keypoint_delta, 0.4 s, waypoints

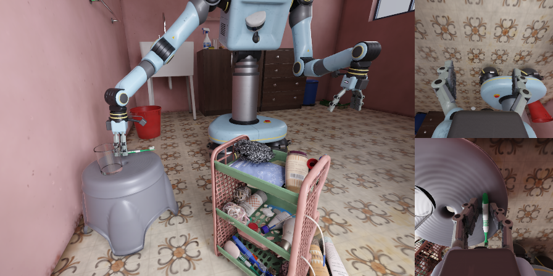R -370 326 736, -8 100 -3, -26 0 97, 25. L 572 188 804, -4 98 17, -98 0 -22, 104. Camera 599, -1 35 94, 100 3 0

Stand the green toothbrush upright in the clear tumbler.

R501502500492500525505499478 L500500500
